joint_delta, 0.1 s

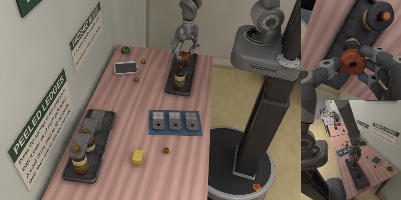R joints -16 22 -19 140 14 24 -61, 400 -13 161, 0 0 -100, 83 56 0, 47, tips 0 -32 175, 30 27 176, 0 38 179, -30 26 176. Torso joints 911. Base. Camera 183 1253 1027, 22 -69 -69, -95 -32 2

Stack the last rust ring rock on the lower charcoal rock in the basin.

R511511512500513486494485t500508498i500500500m500486497r500500500 B500500500
